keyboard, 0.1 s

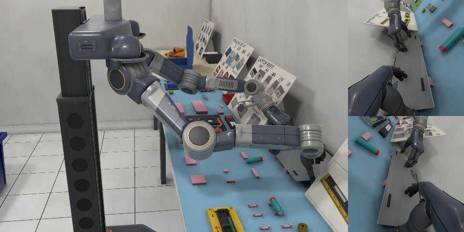R 445 585 1014, 33 94 10, 20 -18 96, 84, tips 15 -2 125, 24 97 125, 7 97 125, -10 40 66, -22 39 59. L 419 585 1247, 33 94 -4, -40 17 90, 83, tips 15 1 125, 23 -97 125, 6 -97 125, -10 -40 66, -22 -39 60. Base. Camera 620, 0 36 93, 100 0 0

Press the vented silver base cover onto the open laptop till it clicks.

R> z2 thumb 0 -2 0
